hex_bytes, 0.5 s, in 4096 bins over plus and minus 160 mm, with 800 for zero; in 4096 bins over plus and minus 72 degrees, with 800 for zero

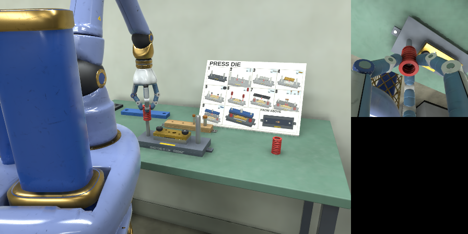R -117 326 1018, 0 100 -1, 93 0 -37, 25, tips 0 -22 146, 18 10 147, -17 10 147. Base. Camera 469, -1 34 94, 100 3 0

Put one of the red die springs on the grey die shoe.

8027FDAF5800800800ED1800800800800800800800800800800800800
